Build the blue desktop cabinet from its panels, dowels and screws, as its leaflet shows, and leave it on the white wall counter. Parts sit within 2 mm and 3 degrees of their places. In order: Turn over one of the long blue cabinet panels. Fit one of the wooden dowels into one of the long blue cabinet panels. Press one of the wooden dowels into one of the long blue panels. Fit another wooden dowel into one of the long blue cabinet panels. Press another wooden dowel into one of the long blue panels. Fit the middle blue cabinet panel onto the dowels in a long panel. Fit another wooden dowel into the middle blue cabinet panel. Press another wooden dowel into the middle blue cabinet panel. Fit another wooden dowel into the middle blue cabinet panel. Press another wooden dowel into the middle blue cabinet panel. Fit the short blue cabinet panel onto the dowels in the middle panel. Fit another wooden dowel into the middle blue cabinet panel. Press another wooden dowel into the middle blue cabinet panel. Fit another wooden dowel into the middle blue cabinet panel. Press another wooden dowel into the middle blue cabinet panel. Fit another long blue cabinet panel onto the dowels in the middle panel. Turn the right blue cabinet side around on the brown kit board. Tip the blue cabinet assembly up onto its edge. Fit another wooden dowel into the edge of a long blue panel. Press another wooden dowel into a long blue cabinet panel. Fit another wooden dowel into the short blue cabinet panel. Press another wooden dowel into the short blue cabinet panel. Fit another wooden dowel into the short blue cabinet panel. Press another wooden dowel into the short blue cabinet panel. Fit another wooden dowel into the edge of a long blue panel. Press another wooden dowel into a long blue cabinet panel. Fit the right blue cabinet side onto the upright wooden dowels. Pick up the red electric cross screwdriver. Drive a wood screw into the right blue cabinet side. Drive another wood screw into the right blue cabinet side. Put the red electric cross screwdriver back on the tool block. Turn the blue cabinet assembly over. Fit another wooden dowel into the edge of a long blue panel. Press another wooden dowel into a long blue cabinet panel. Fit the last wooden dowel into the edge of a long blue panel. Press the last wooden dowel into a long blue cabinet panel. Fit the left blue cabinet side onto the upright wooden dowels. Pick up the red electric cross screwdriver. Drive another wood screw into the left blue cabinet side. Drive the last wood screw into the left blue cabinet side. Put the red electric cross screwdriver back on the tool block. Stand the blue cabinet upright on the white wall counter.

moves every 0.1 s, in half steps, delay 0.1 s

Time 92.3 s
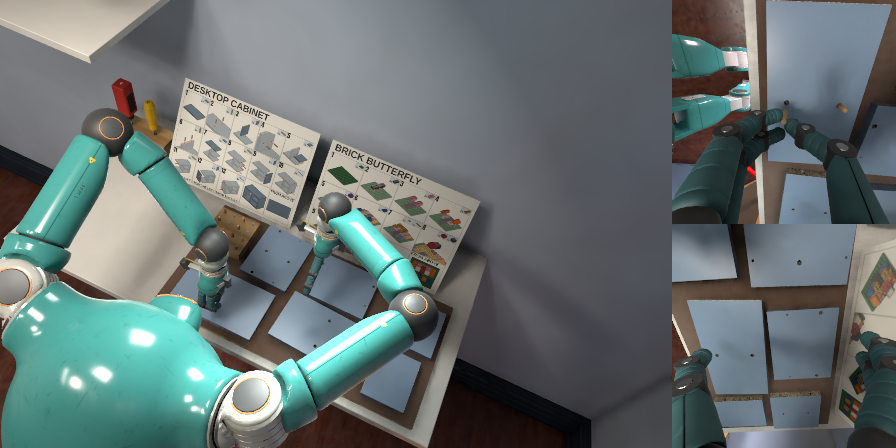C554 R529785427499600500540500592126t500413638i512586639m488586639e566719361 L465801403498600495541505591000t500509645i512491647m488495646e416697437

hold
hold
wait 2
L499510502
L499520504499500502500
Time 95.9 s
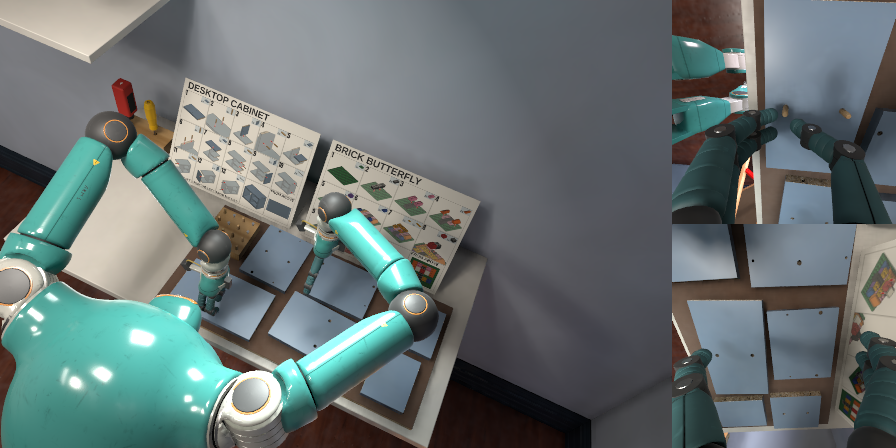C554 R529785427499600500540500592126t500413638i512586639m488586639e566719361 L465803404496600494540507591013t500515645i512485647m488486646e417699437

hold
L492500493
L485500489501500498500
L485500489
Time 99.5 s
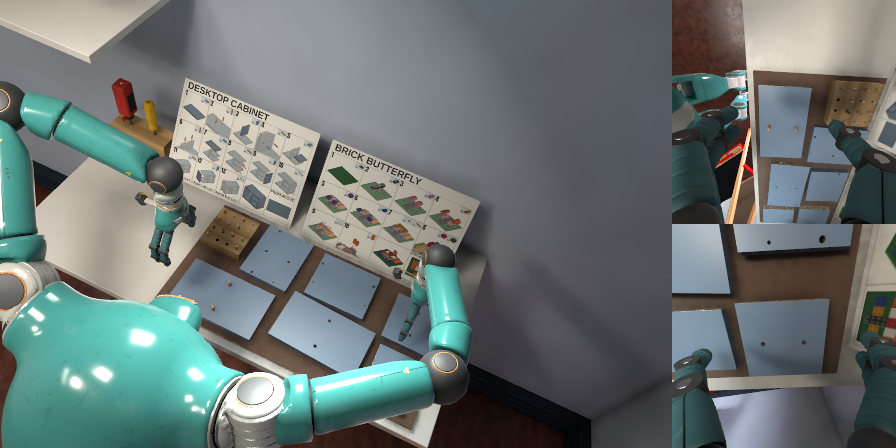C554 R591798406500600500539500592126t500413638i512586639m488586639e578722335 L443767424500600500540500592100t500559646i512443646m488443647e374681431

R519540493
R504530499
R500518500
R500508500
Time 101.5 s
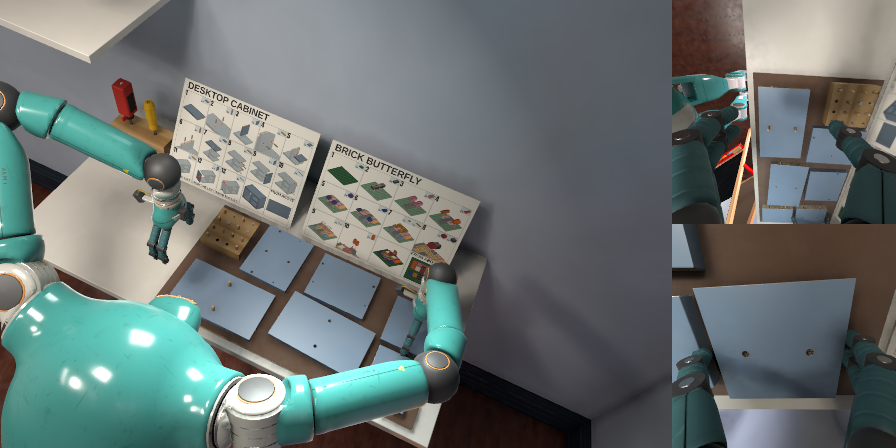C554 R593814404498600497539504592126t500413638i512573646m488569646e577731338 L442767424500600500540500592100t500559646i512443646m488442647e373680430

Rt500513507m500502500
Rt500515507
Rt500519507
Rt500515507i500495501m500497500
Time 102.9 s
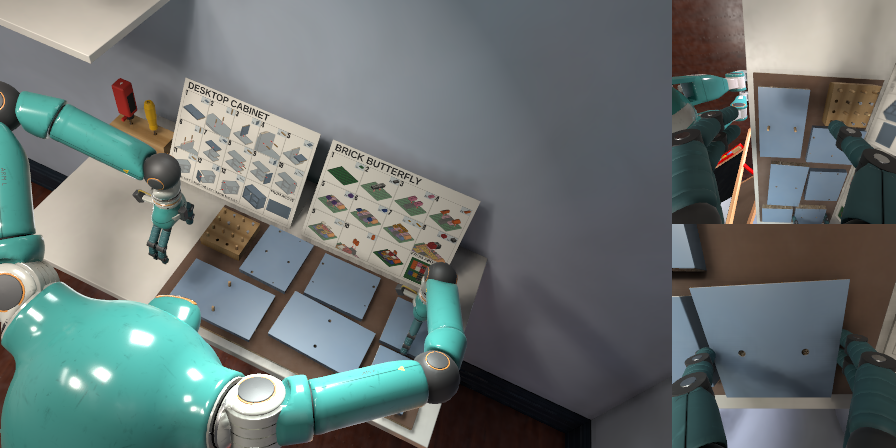C554 R593814404498600497539503592126t500415641i512564649m488564648e577731338 L442767424500600500540500592100t500559646i512443646m488442647e373680430

R504508501t500499499i500501500m500501500
R503508503t500498498i500502500m500502500
R505506504t500498498i500504500m500504500
R505506506t500498498i500512496m500512497
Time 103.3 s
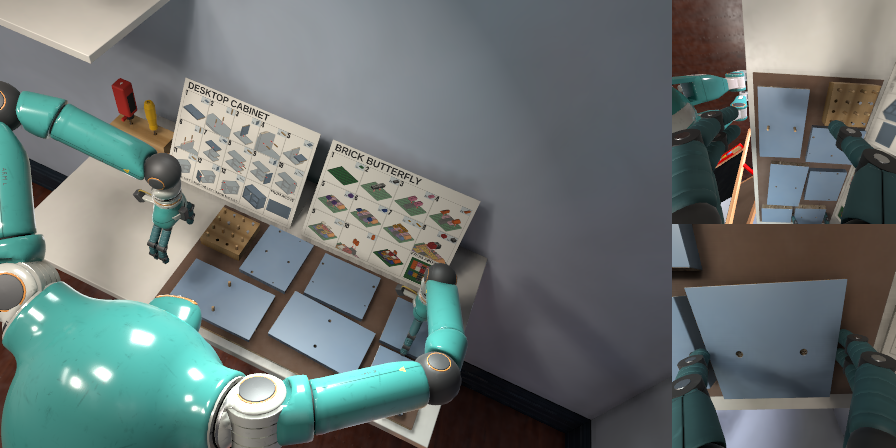C554 R594814405499600499539501592126t500410637i512566649m488566648e577731337 L442766424500600500540500592100t500559646i512443646m488442647e373680430

R504508508t500496496i500521490m500518493
R502508507t500498497i500523487m500516492
R503506505t500501499i500512493
R502506501t500504502i500503498
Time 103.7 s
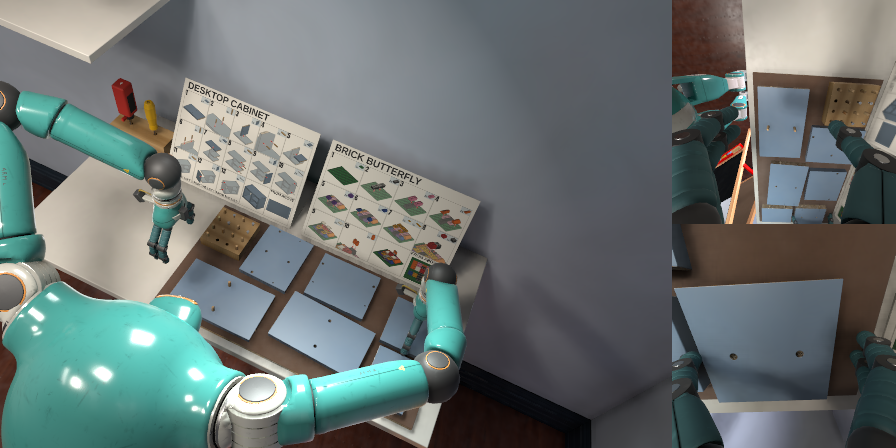C554 R594815406499600500539501592126t500405632i512587639m488583641e577731338 L442766424500600500540500592100t500559646i512443646m488442647e373680430

Rt500505503i500498501
R500504500t500505503
Rt500506504
hold
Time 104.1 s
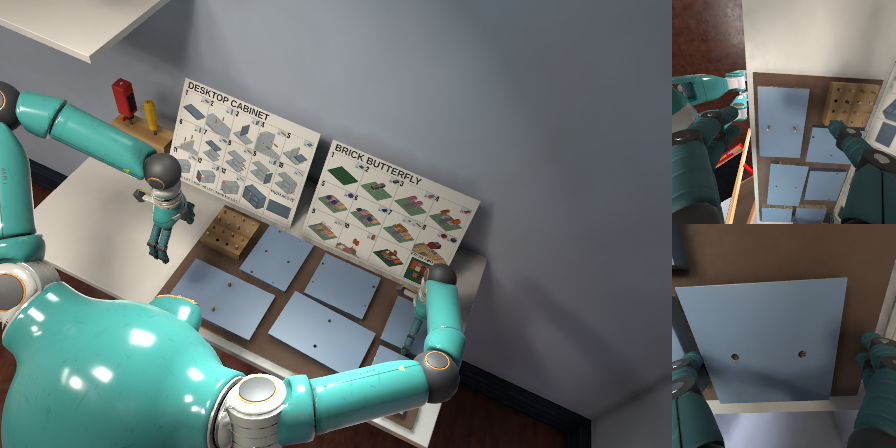C554 R595815406499600500539500592126t500408633i512586639m488586639e577732338 L442766424500600500540500592100t500559646i512443646m488442647e373680430

Rt500506504
hold
Rt500504503
hold
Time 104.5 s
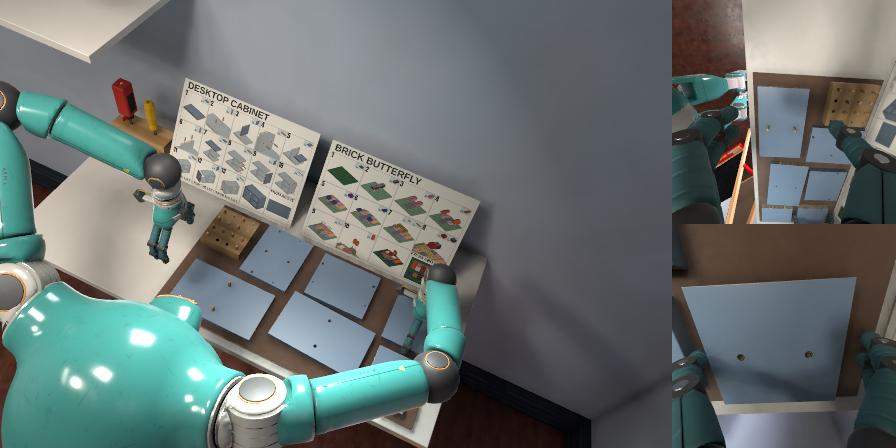C554 R595816406500600500539500592126t500413637i512586639m488586639e577732338 L442766424500600500540500592100t500559646i512443646m488442647e373680430

Rt500502502
hold
Rt500501501
hold
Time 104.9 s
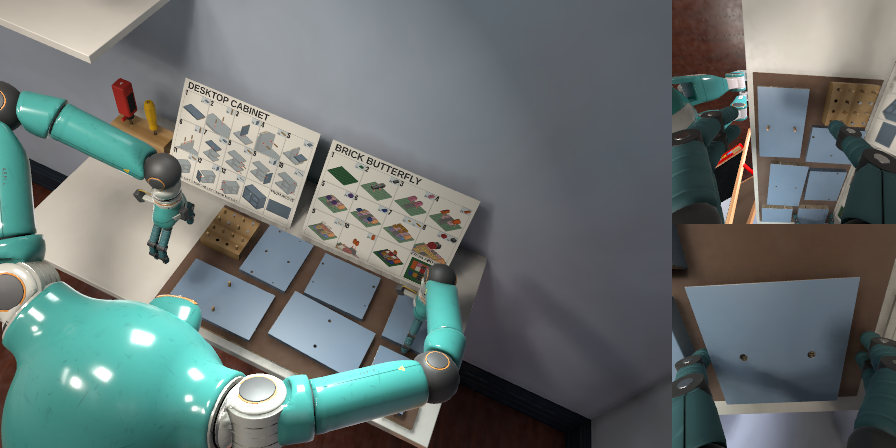C554 R595816406500600500539500592126t500414638i512586639m488586639e577732338 L442766424500600500540500592100t500559646i512443646m488442647e373680430

R503500499t500503502i500497502m500497502
Rt500509506i500489507m500489507
Rt500509506i500489507m500489507
Rt500496497i500488505m500489505
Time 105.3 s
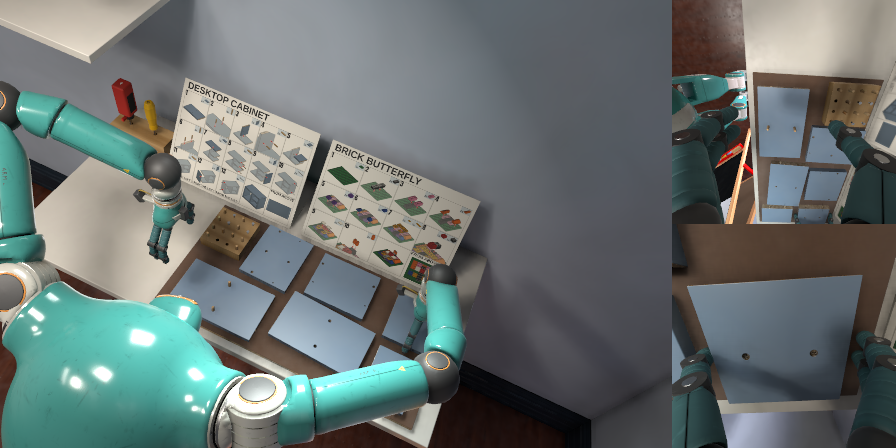C554 R595815406500600500539500592126t500418641i512581643m488580643e577732338 L442766424500600500540500592100t500559646i512443646m488442647e373680430

Rt500493496i500488503m500488503
Rt500504502i500498501m500497501
Rt500518508i500491504m500490504
Rt500530511i500483506m500482506
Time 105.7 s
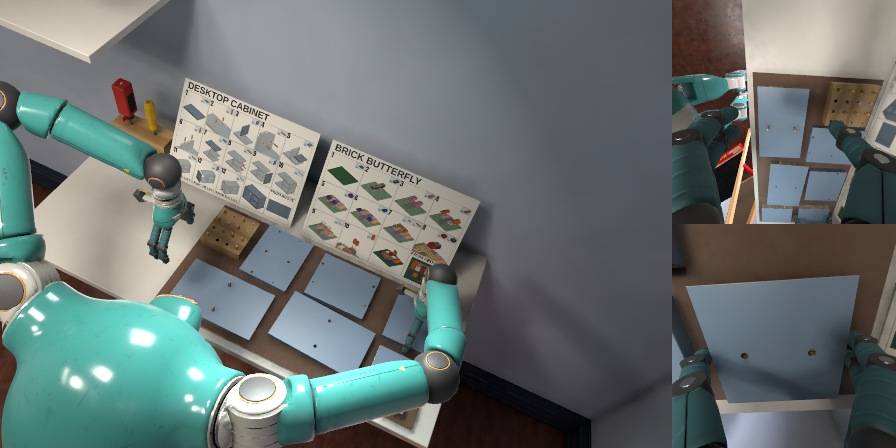C554 R595815406500600501539499592126t500417641i512573646m488573646e577731338 L442767425500600500540500592100t500559646i512443646m488442647e373680430

Rt500531509i500476506m500475506
Rt500532509i500471506m500470506
Rt500534509
L500500500
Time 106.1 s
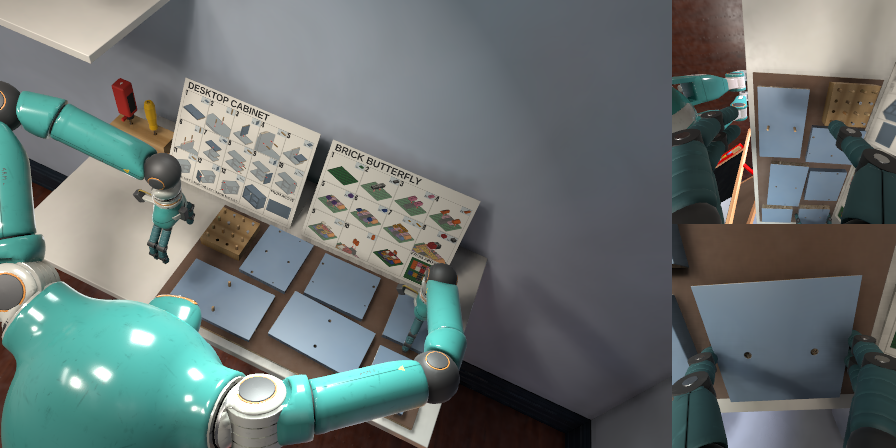C554 R595815406500600500539500592126t500420643i512572647m488572647e577731338 L442767424500600500540500592100t500559646i512443646m488442647e373680430

hold
hold
hold
R498478499 L507496498
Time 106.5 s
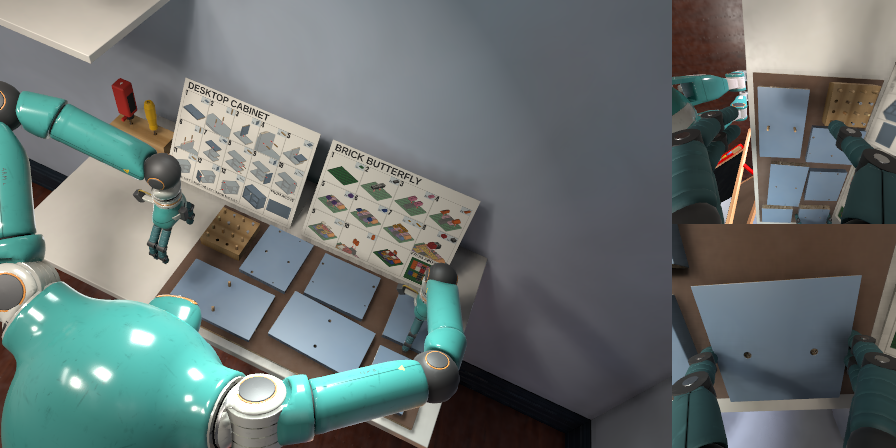C554 R595815406499600500539500592126t500420643i512572647m488572647e577731338 L442767424500600500540500592100t500559646i512443646m488442647e373680430

R492452500501500503500 L512494495500498500500
R463434503507500513500 L517490493500496500500
R430436503512500523500e506464468 L520488489
R405454504515500532500 L523488488500496500500
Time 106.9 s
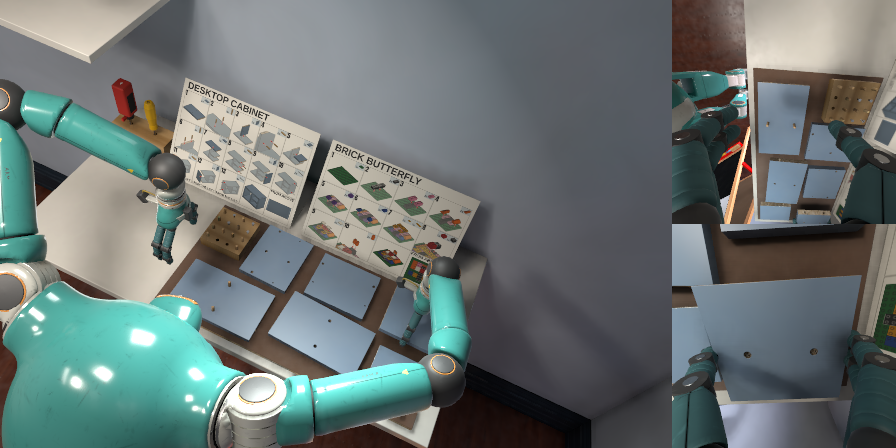C554 R587803407491599504539500592126t500419643i512572647m488572647e578725333 L446765423500600500538500592100t500559646i512443646m488442647e376679430

R391472506515500538500 L524486489
R388486505515500540500t500533509 L524488491500496500500
R387484507517500539500 L524488491500496500500
R385484506517500539500 L524488489500496500500
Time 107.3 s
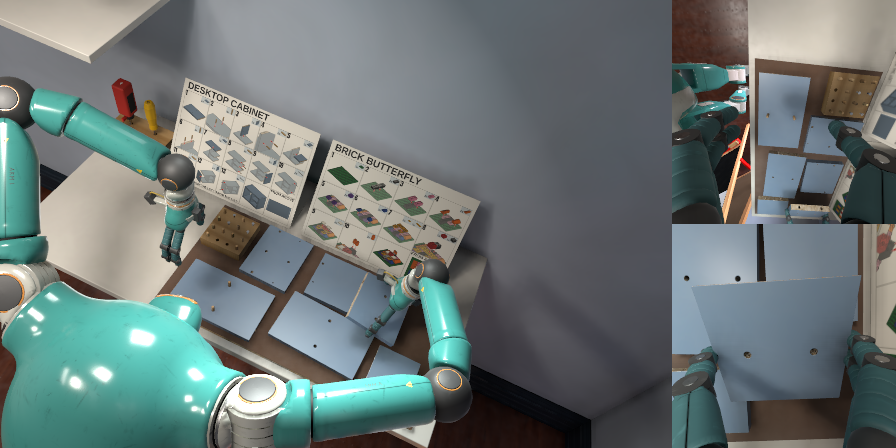C554 R565799408467593514539500592126t500419643i512572647m488572647e579725328 L450762421500600500535500594100t500559646i512443646m488442647e380677430

R385486506517500541500e503510482 L524488489
R387486507517500541500 L524488491500496500500
R385486506517500541500 L524490491
R385484506517500539500 L524490489500498500500
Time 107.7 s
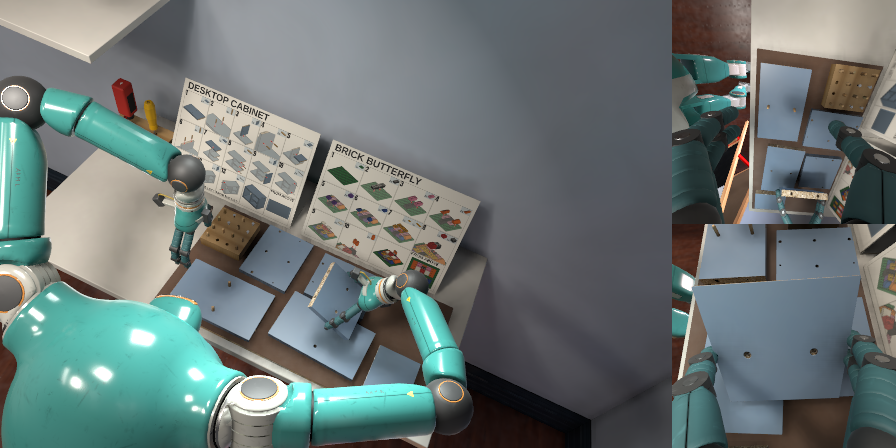C554 R537794409439575526539500592126t500419643i512572647m488572647e580728323 L456759419500600500533500595100t500559646i512443646m488442647e387675429

R385486506517500539500 L525494487498498499500
R385488506517500541500e494572492 L524496489
R385488506517500541500e486604490 L524500489500498500500
R385488506517500539500e476624488 L526502489
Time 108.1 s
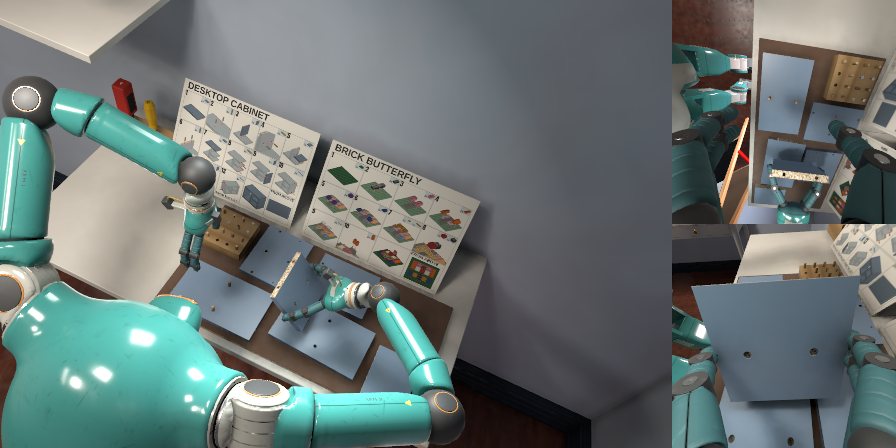C554 R514791411423554533540500592126t500419643i512572647m488572647e579737322 L461758416500600499531501595100t500559646i512443646m488442647e391675429

R385488506517500539500e463638493 L526506489
R384486508517500539500e443646495 L524504491
R387486507515502538500e423646497 L519506491
R393486507514502536500t500532509i500472506m500471506e413630498 L515504492
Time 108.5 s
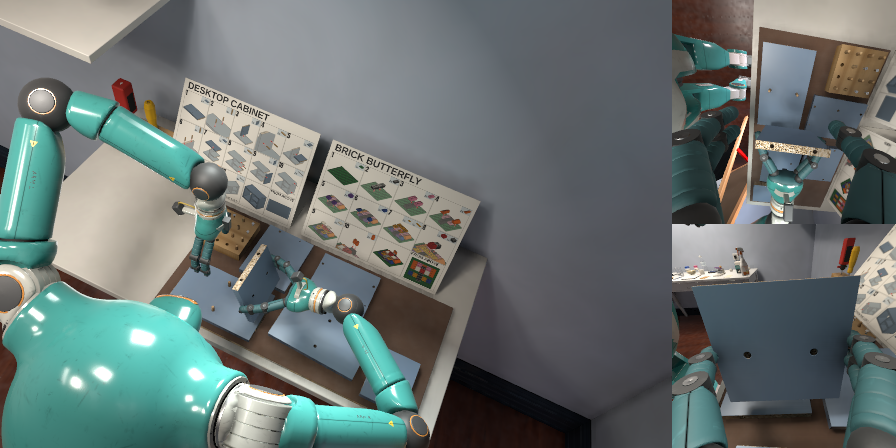C554 R489788412411525538539500592126t500419643i512572647m488572647e571766320 L466759414499600500531500595100t500559646i512443646m488442647e397674429

R406492504513500531500e414608501 L512506495
R427500505511500524500e429576501 L508502496
R449512501507500517500e442556499 L505502497
R473514500e458538495
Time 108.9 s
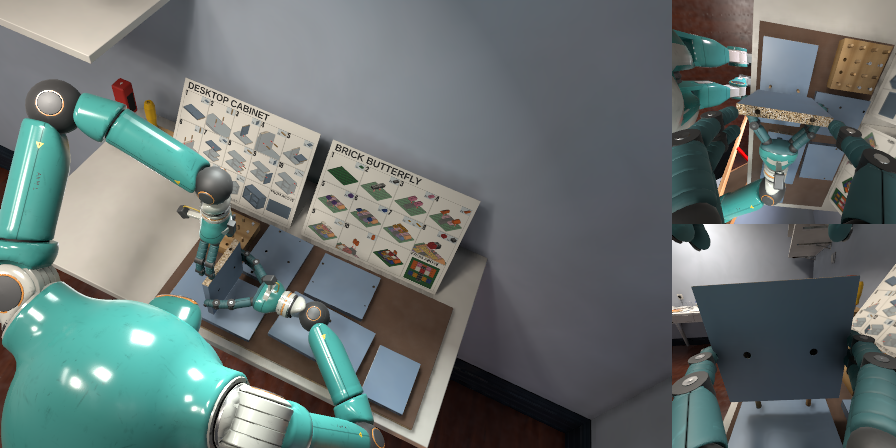C554 R470786413408500540540500592126t500419642i512571647m488572647e550792320 L469760413500600500531500595100t500559646i512442646m488442647e400674428

R492518500e471524493
R500512500e487510496 L500500500
Re496502499
R500502500499500502500
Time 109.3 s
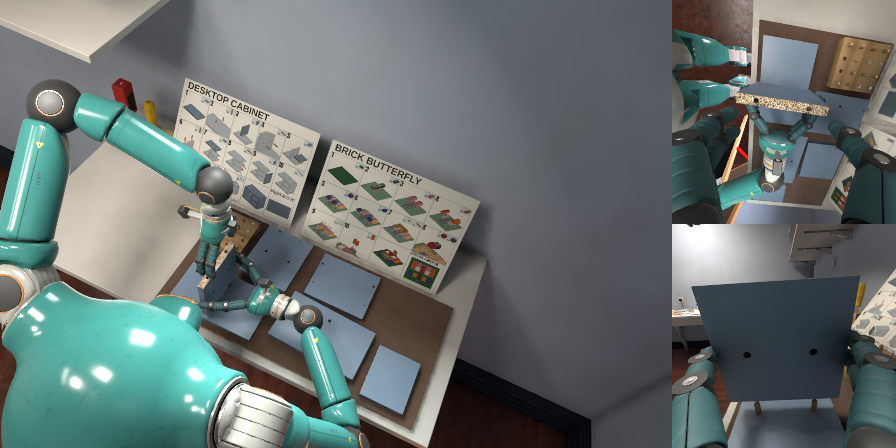C554 R469789414408500540540500592126t500419642i512571647m488571647e547795319 L469760413500600500531500595100t500559646i512443646m488442647e401674428

R500500500
hold
hold
R502502501t500541509i500464505m500463505 L500506500
R503504503500498500500t500543509i500462505m500461505 L500512500
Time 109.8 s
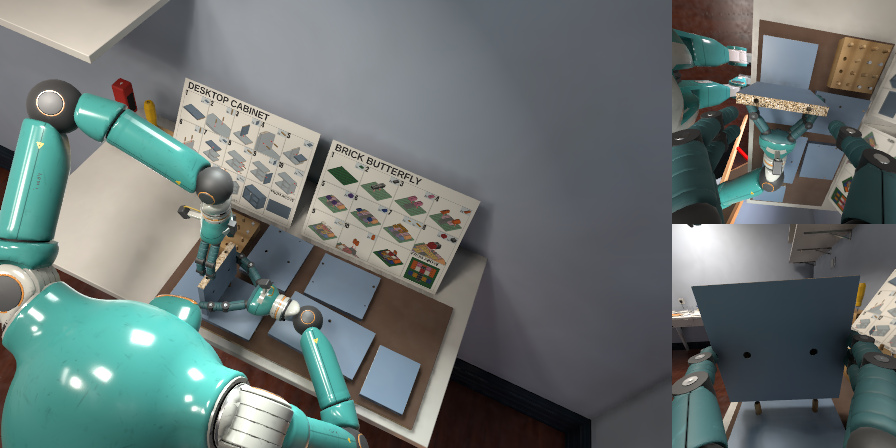C554 R469789413408499540540500592126t500419642i512571647m488571647e546796319 L469760413500600500531500595100t500559646i512443646m488442647e401675428

R503508503m500460505 L500520500500498500500
R501510503500498500500t500544509m500461505 L500524500
R500508500 L500526500
R500504500e492506498 L499524502
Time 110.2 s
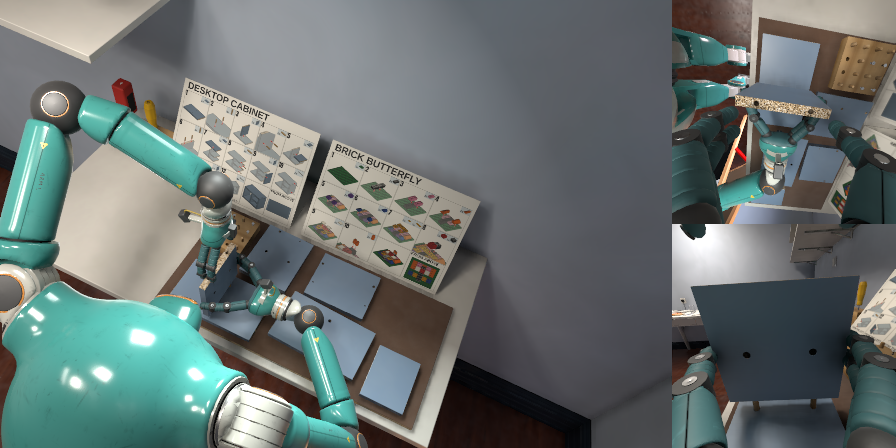C554 R469791414408499539539500592126t500419642i512570647m488571647e545796319 L469764413500600500530500595100t500559646i512442646m488442647e402676429

R500504500e487510496 L501524503
R500506500e485510495 L500524500
R500506500e490506497 L500522500
R500504500e496504499 L500518500
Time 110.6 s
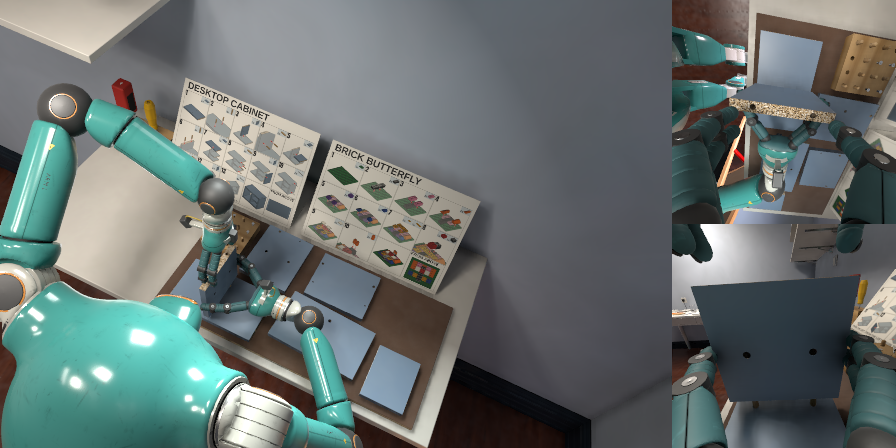C554 R469792414408499539539500592126t500419642i512570647m488571647e543798319 L469769413500600500530500595100t500559646i512442646m488442647e404678430

R500504500e499502497 L500514500
Re498500499 L500508500
L500502500501500498500
hold
